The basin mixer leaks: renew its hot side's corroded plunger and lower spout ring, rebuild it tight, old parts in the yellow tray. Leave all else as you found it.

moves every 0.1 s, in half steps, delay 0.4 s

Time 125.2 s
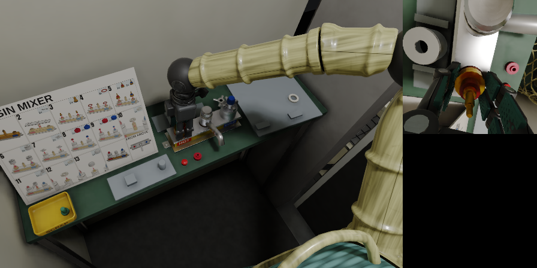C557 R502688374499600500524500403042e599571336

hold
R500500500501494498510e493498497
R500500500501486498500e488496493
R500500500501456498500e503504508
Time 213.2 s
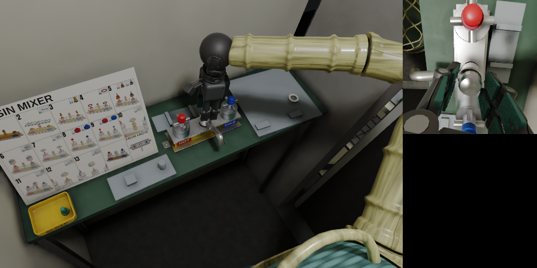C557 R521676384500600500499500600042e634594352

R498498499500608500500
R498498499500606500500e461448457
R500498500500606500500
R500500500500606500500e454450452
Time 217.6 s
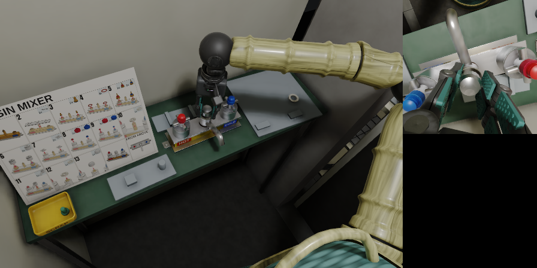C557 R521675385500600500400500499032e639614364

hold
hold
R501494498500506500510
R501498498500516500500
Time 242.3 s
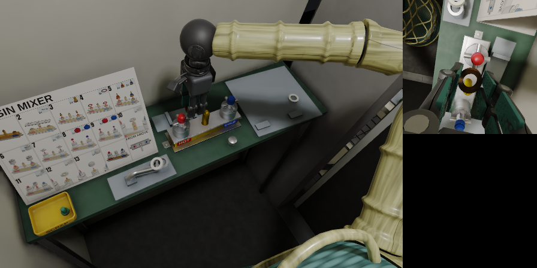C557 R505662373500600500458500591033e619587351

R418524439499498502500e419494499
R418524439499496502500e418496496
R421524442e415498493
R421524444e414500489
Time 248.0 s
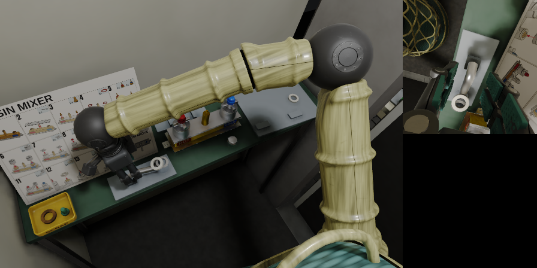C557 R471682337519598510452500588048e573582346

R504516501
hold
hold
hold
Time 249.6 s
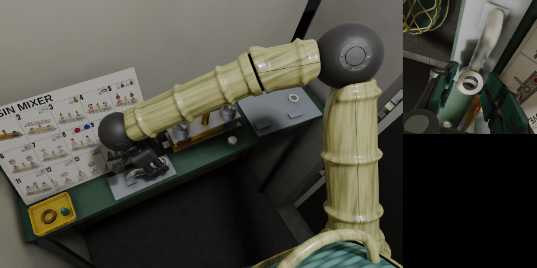C557 R484691344530594516452501588048e573582346

hold
R497490497498500506500e516504508
R497482497495500513500
R506478502490500522500
R512478507484500530500
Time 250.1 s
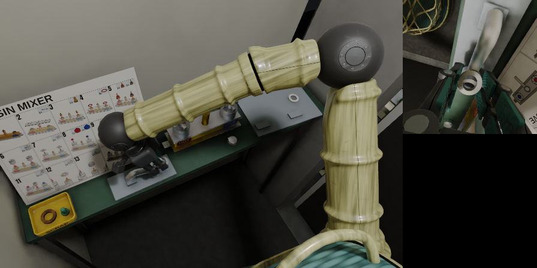C557 R484691344530594516453501588033e573582346

R516480508481500533500
R512484507482500531500e596538539
R505492504488500519500
hold
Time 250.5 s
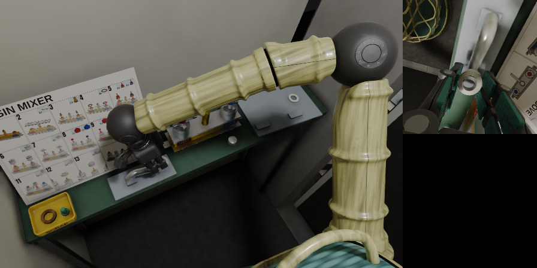C557 R484687344519598510453500588033e581583348

hold
hold
hold
R513492505500520500500
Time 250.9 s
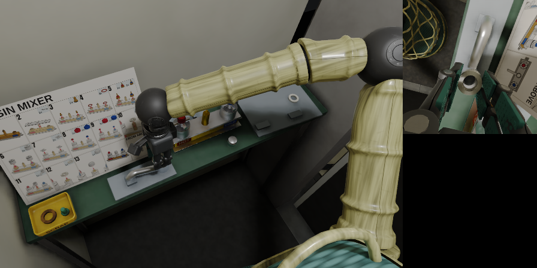C557 R487684345500600500453500588033e600590356

R526486510500544500500
R549492519500570500500e543466467
R565504527500590500500e552464460
R570514529500598500500e548460454
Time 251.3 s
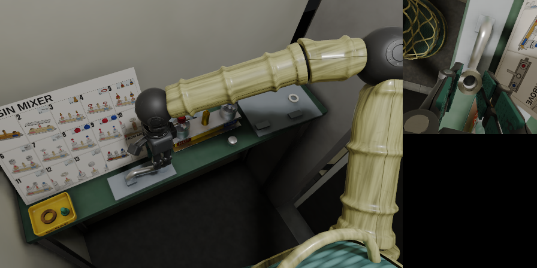C557 R487684346501600500454501589033e600590356

R567524526501602498500e535458453
R553540523501600498500e510462457
R540558518501598498500e483464461
R524564511500592500500e460466465
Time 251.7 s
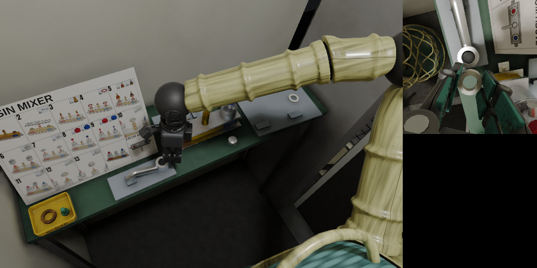C557 R501685351500600499521501598033e611580346

R511558504500578500500e449472472
R504542500501546498500e460484487
R501522498
R500508500
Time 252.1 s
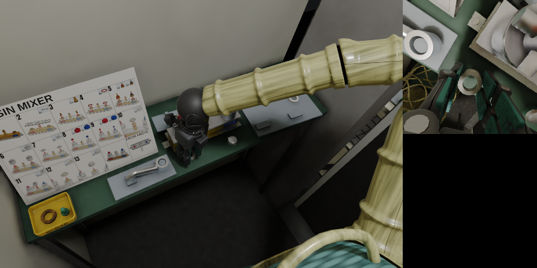C557 R510696355500600500582501558033e609573338

hold
hold
R500504500
R500500500500500500513
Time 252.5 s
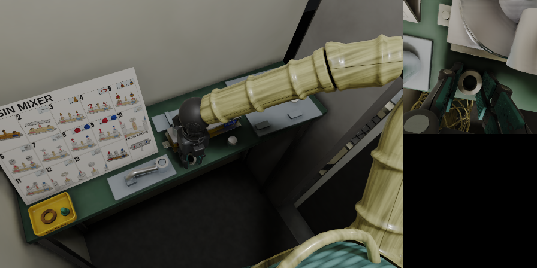C557 R510702355500600500592500539033e603571336

hold
hold
R500498500
hold
hold
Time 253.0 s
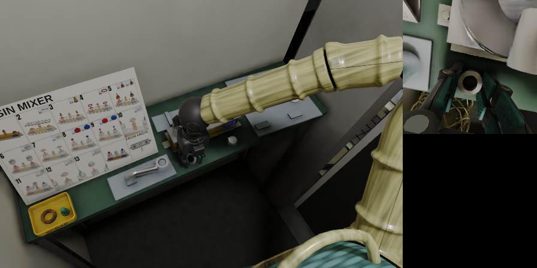C557 R511702355500600500592500539046e603571336

hold
R498476499
R500450500500502500500
R504420501500506500500e540484473
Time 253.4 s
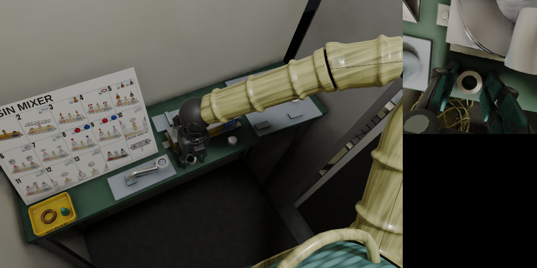C557 R511702355500600500592500539046e604571336

R505400504500508500500e550482465
R512394509500508500500e551480462
R518394513500508500500e551482462
R530406522500510500500e551488468
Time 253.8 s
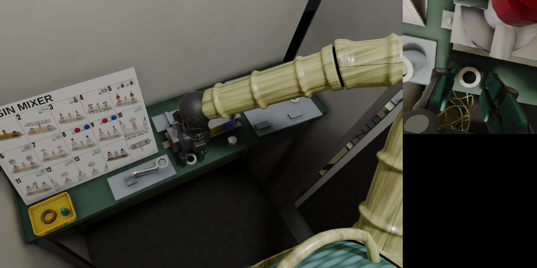C557 R511694355500600500592500538046e606569333

R541424528498508499500e550496474
R550450538498506499500e551504485
R560474544501508498500e552512494
R574494554501508498500e558518501
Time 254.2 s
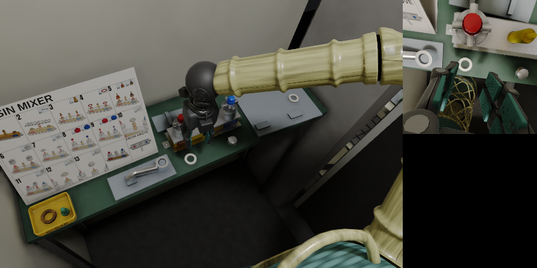C557 R515668358500600500595500531046e621564323

R584508560500508500500e561522504
R587512563500508500500e561526504
R587510563501506498500e559528503
R588510566501506498500e557528502
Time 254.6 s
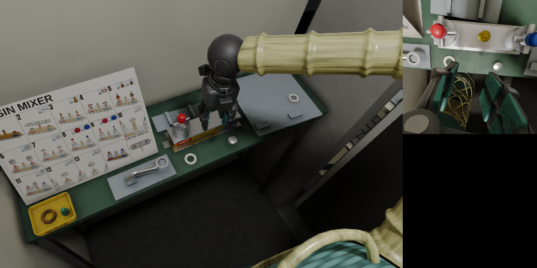C557 R529661368500600500597500526046e633567322

R588510566501508498500e552526503
R589510564501508498500e551528502
R587510563501508498500e549528501
R587510563503508499500e544528502
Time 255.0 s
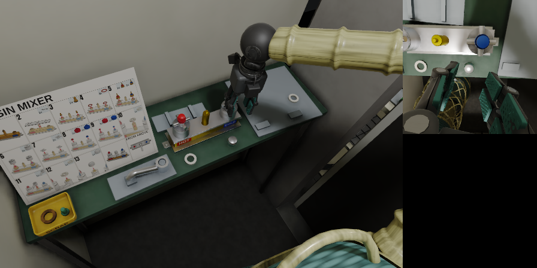C557 R546663381499600499598501521046e644572322

R588510566503508499500e542530501
R589510564501508498500e538530502
R587510563501508498500e535528505
R586510565501506498500e532528506
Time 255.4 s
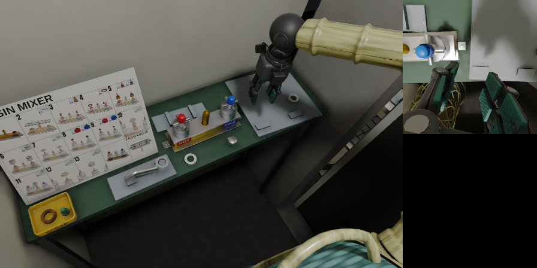C557 R565665395499600499599501515046e656578323

R587514563501506498500e528528506
R578526558503508499500e522528509
R569540550503508499500e520528514
R551556539501508498500e514528518
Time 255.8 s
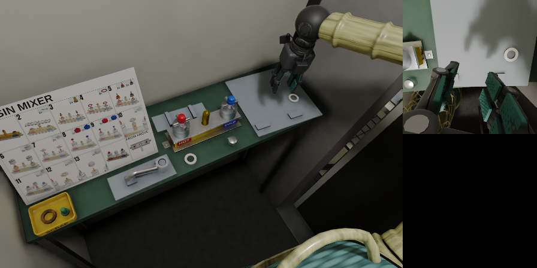C557 R585668409499600499600501510046e665585324

R536568529501508498500e509526521
R523576517501506498500e505524519
R514576509503506499500e504522519
R507566505503506499500e502518518
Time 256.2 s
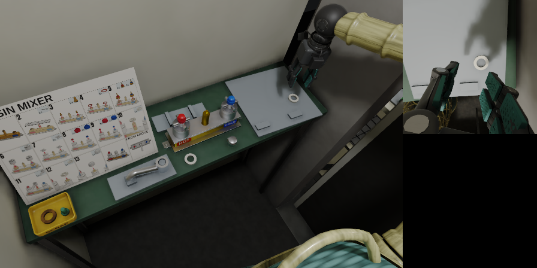C557 R602675421499600499600501504046e671592326

R502552501e501514513
R501528498500502500500
R499508497
hold
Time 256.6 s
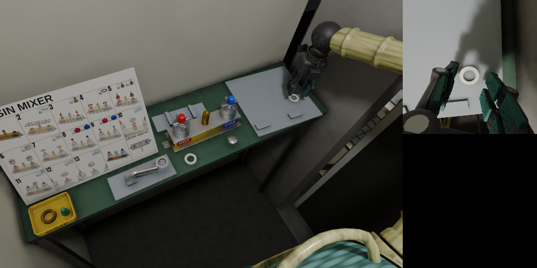C557 R607691425500600500600500499046e673598331

hold
hold
hold
R498504495
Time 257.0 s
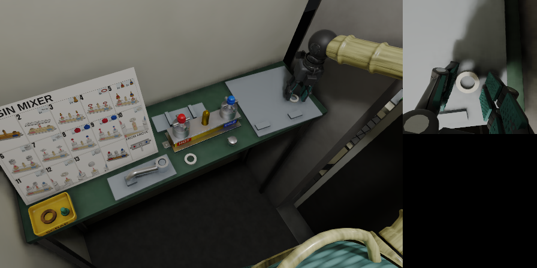C557 R607697425500600500600500497046e673600333

R495512490
R497514492
R499510497
hold
hold
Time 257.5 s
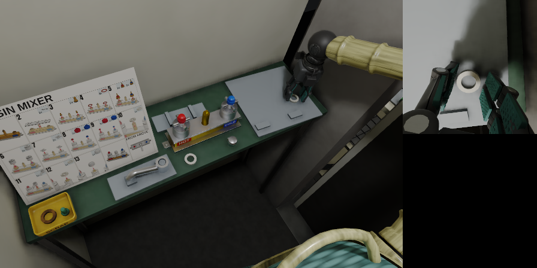C557 R607698424500600500600500497046e673600333

hold
R500500500500500500487
hold
hold
hold
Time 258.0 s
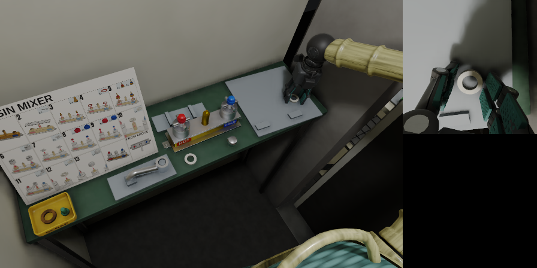C557 R606699424500600500600500497046e673600333

hold
hold
R498478499500494500500
R494454498500488500500e505492487
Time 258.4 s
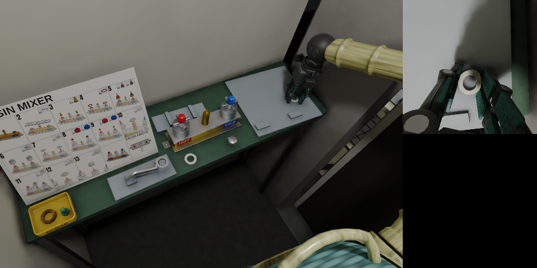C557 R606699424500600500600500497033e673600333

R482426491500480500500e502486484
R466412483500474500500e496478483
R445418475500474500500e485472488
R429434468500472500500e474472494
R414454463500472500500e467474502
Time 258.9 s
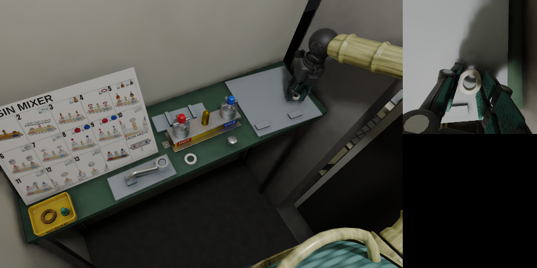C557 R605690423500600500600500507033e673598330

R407468458500474500500e463474507
R406474455498476499500e460474510
R404474455500476500500e457476511
R403476457500476500500e455476511
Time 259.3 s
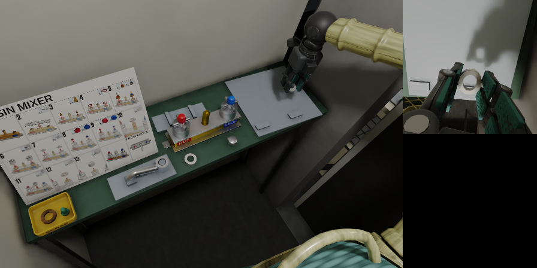C557 R593676418500600500597500525033e670594328

R405476457499476502500e453478512
R405476457499476502500e451478511
R404474455499476502500e449478510
R404474455499476502500e446480512
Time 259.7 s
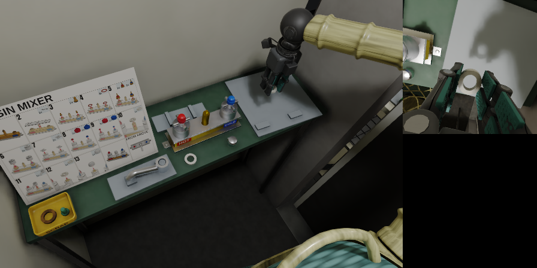C557 R569669407501600501589499545033e658586331

R404476455499474502500e444482513
R403478457499472502500e441484514
R409484459499472502500e440486516
R420500463500476500500e448492519
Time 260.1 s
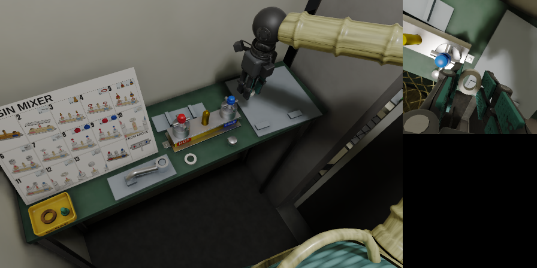C557 R548664397500600501579499561033e647581333

R434520471500478500500
R454544480499478502500
R473560487499478502500
R490558494499486502500
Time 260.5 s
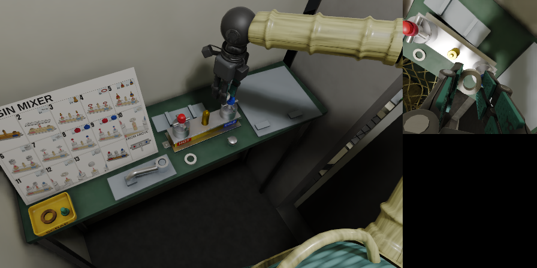C557 R528661387501600501565499576033e633577336

R497546497499494502500e499518519
R500522500e502512511
R502506501500500500500e502506505
Re502502501
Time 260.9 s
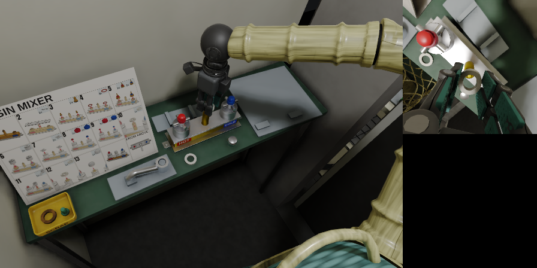C557 R521671384501600500554500584033e628579340

hold
hold
R498502499
R498506499
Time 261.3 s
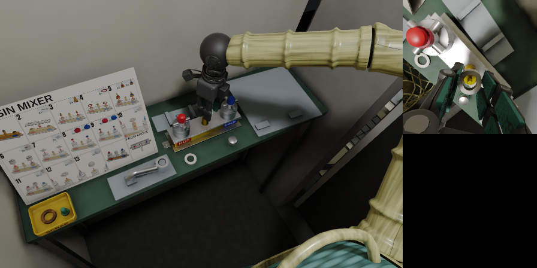C557 R521676384500600500553500585033e628581343

R498516499
R500526500
R500534500
R500536500
R498536499
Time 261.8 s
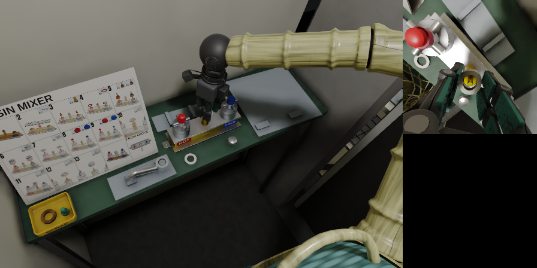C557 R521677384500600500553500585033e628582343

R498536499e497512514
R500532500
R500522500
R501510498
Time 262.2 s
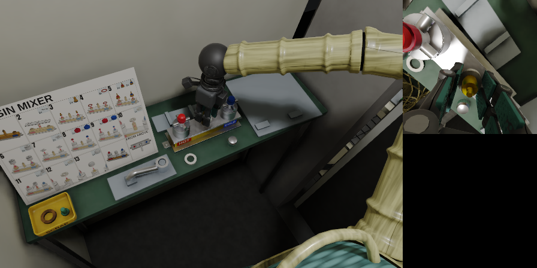C557 R521684384500600500553500585033e626583345

hold
hold
R501502498
R501500498500500500509
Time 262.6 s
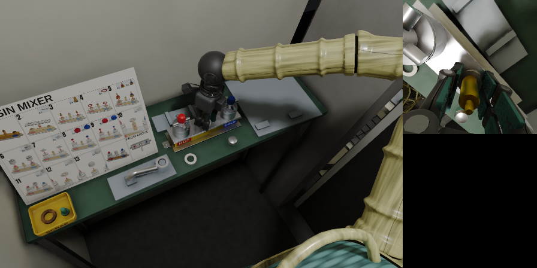C557 R521690385500600500553500585033e625585347

hold
R500498500
hold
R498496499
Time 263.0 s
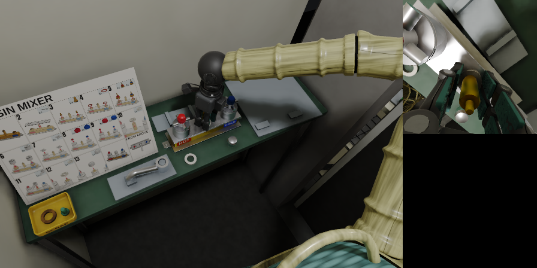C557 R521690384500600500553500585039e625585347

R499482497
R501466498
R500452500e511490487
R499444502e511490487
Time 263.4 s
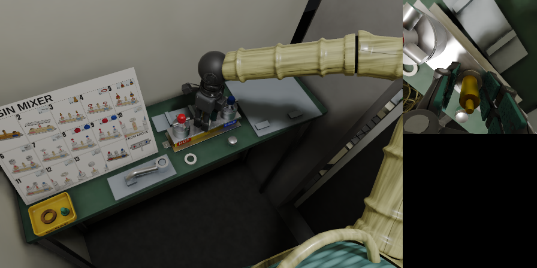C557 R521689384500600500553500585042e625585347

R499442502500498500500e510488485
R499440497500494500500e508488484
R493436491500484500500e507492488
R484434485500472500507e505494491
